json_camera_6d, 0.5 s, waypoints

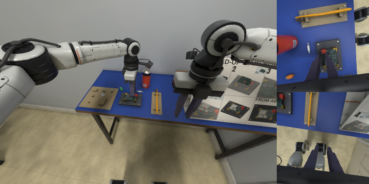R 168 84 371, -1 76 65, 99 9 -9, 30. L -31 1 577, 0 71 71, -13 70 -70, 19. Base. Head 2 45. Camera 1254, 0 -71 -71
{"right": {"position": [0.168, 0.084, 0.371], "rotation": [0.128, -0.645, 0.753, 0.992, 0.092, -0.090], "gripper": 0.030}, "left": {"position": [-0.031, 0.001, 0.577], "rotation": [0.991, 0.094, -0.095, -0.134, 0.701, -0.701], "gripper": 0.019}, "base": [0.000, 0.000, 0.000], "head": [0.035, 0.786]}

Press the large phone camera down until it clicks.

{"right": {"position": [0.168, 0.084, 0.372], "rotation": [0.128, -0.644, 0.754, 0.992, 0.091, -0.090], "gripper": 0.030}, "left": {"position": [-0.031, 0.003, 0.578], "rotation": [0.991, 0.096, -0.095, -0.135, 0.700, -0.701], "gripper": 0.018}, "base": [0.000, 0.000, 0.000], "head": [0.035, 0.786]}
